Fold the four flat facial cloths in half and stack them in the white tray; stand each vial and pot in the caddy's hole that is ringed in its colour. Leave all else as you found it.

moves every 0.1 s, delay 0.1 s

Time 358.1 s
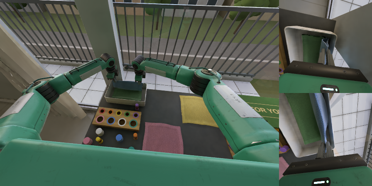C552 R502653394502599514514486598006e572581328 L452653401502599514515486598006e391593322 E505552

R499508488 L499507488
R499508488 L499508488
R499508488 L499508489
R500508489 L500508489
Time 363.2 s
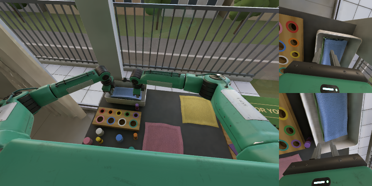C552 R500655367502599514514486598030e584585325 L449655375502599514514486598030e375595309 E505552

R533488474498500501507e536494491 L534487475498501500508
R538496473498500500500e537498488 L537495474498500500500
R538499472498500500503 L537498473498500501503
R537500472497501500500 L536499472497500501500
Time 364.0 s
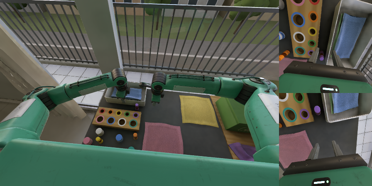C552 R529648346501600509515491598045e616580313 L478648354501600509515491598045e389600318 E505552

R537500473497500500505e534494475 L536499473498500501505
R537500473e532492474 L536499473498500500500
R536499472498501500500 L535500472498501500500
R532500469498501500500 L532501469498501500500
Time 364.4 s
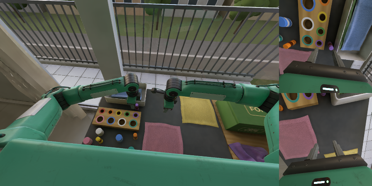C552 R545648334500600506515494599050e631578302 L494648342501600506515494599050e402605322 E505552

R528501465498500500500 L528501466498500500500
R521502460497500500500 L522501462498500500500e521501506
R515503458 L516502458498501500500e516495508
R510503456498500500500 L510502456498501500500e513502503
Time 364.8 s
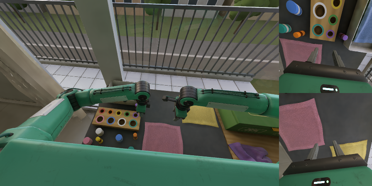C552 R557649319500600503516497599050e643577288 L506649328500600503516497599050e414609325 E505552

R507504455498500500500 L507503455498500500500e513502502
R506504455 L507504455498500500500e514499504
R507507456 L507507457e515505500
R506516462499500500500 L506516462e513515493
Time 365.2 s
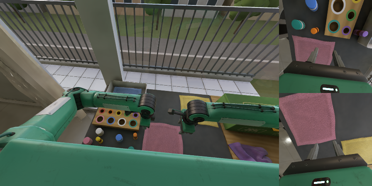C552 R561651300500600501516499599050e649578278 L510650309500600501516499599050e420609327 E505552

R504526469 L504525469
R501530481 L502529481
R500528492 L500529492
R499522497 L499523498
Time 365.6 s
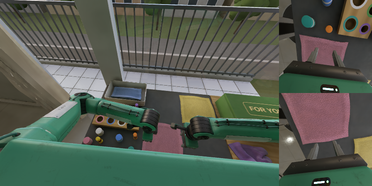C552 R563661288499600500516500599050e651583272 L512660296500600500516500599050e424616323 E505552

R499515499 L499516499
R499508499 L499508499
hold
hold
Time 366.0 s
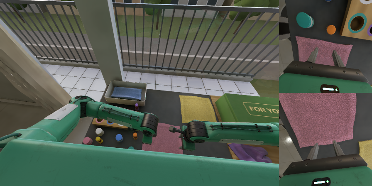C552 R563668287500600500516500599050e650587271 L512668295500600500517500599050e423618321 E505552

hold
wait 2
R498500500 L498500500
hold
R498499500
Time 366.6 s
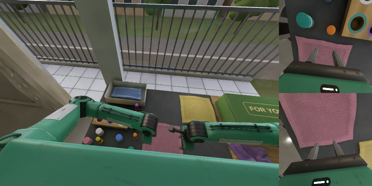C552 R562668287499600500516500599050e650587272 L512668296500600500517500599050e423618321 E505552

hold
hold
R500504499 L500504498
R500509498 L500509497
R501514497 L500514496500499500500
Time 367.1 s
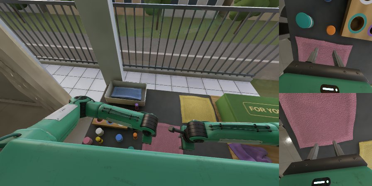C552 R562669287499600500516500599050e650587272 L512669295500600500517500599050e423619320 E505552

R501517497 L500517496
R501517498e497504503 L500517496
R500515499e496504504 L500515497
R499512499500499500500 L499513499
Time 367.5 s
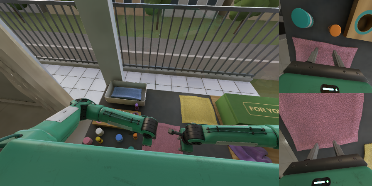C552 R563676287500600500516500599050e649589272 L512676294500600500516500599050e423621318 E505552

R499510498 L499511499500499500500
R499507499 L499507499
R500505499 L499505499
hold
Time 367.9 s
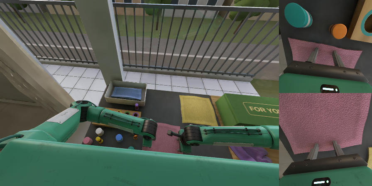C552 R563681286500600500515500599050e648591272 L512681294500600500515500599050e423623316 E505552

hold
R500503500500500500492 L499502499500500500492
hold
R500503500500500500490
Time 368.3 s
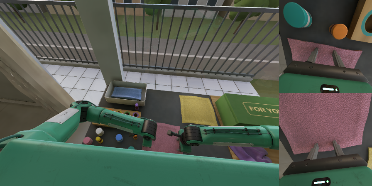C552 R563681287499600500515500599044e648591272 L513681294500600501515499599049e423623317 E505552

hold
R500503500500500499508
hold
R500503499500500500494 L499502499499500500493
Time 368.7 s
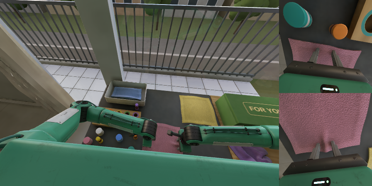C552 R563681287500600500515500599042e648591273 L513681294500600501515499599043e423623317 E505552

hold
L499502499500500500490
hold
L499502499499500500509
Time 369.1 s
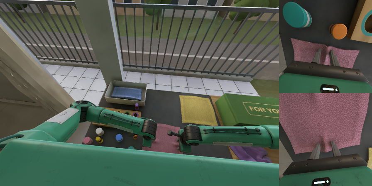C552 R563681287500600500515500599038e648591272 L513681294500600501515499599029e423623317 E505552

hold
hold
R499499500 L499500500
hold
